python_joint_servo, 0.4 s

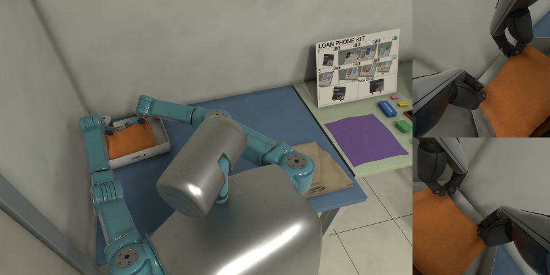R joints 98 -8 -80 33 48 -63 50, 741 -5 892, 6 -1 -100, 100 -5 6, 0, tips 20 60 114, 22 77 129, 4 67 126. L joints 80 2 -20 45 23 -70 -5, 760 133 891, 6 -1 -100, -95 32 -6, 2, tips 20 -57 116, 22 -77 129, 4 -70 126. Torso joints 204. Base. Camera -181 181 1781, 59 -32 -75, -53 -85 -6
right.servo_j([1.706, -0.136, -1.402, 0.576, 0.846, -1.103, 0.868])
right.gripper.move(0.000)
right.move_thumb(0.020, 0.060, 0.114)
right.move_index(0.022, 0.077, 0.129)
right.move_middle(0.004, 0.067, 0.126)
left.servo_j([1.399, 0.027, -0.352, 0.791, 0.407, -1.213, -0.088])
left.gripper.move(0.002)
left.move_thumb(0.020, -0.057, 0.116)
left.move_index(0.022, -0.077, 0.129)
left.move_middle(0.004, -0.070, 0.126)
torso.move(0.204)
base.move(0.000, 0.000, 0.000)

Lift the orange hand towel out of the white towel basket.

right.servo_j([1.739, -0.102, -1.413, 0.659, 0.884, -1.167, 0.892])
right.move_thumb(0.020, 0.061, 0.114)
right.move_index(0.021, 0.076, 0.129)
right.move_middle(0.004, 0.066, 0.125)
left.servo_j([1.409, 0.037, -0.349, 0.847, 0.411, -1.300, -0.070])
left.gripper.move(0.000)
left.move_thumb(0.020, -0.061, 0.113)
left.move_index(0.022, -0.073, 0.129)
left.move_middle(0.004, -0.066, 0.125)
